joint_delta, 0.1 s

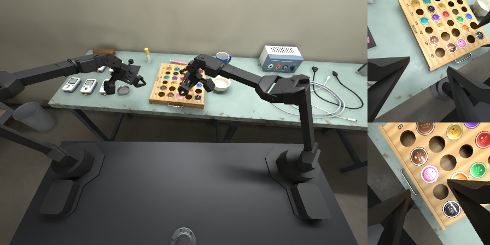R joints 52 37 58 5 66 165, 417 6 946, 15 31 -94, 91 -42 1, 64. L joints 31 -4 112 12 39 159, 422 221 1003, 41 -40 -82, -70 -71 0, 65. Camera -137 1 1493, 55 1 -84, 1 -100 0

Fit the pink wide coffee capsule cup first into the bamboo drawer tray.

R500430564498502500500
